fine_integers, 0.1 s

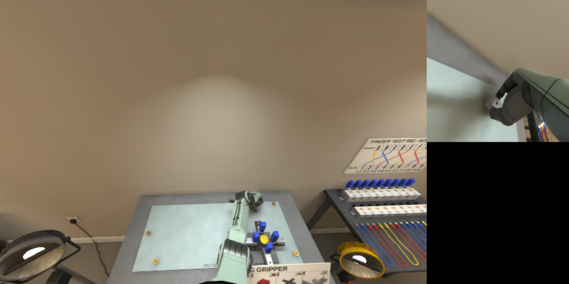R 695 -240 37, -16 -37 -91, 91 -41 0, 10, tips 19 34 148, 21 73 150, 8 53 80, -13 49 71. Base. Camera 117 6 995, 80 5 -60, 7 -100 0
69506,-24009,3724,24041,15619,-5115,976,1922,3420,14844,2147,7340,15006,796,5272,7964,-1323,4877,7105,0,0,0

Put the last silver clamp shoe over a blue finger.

69466,-24019,6300,24158,15469,-5136,0,2097,5210,14347,2415,5547,14409,792,5267,7800,-1322,4944,6856,9,0,1
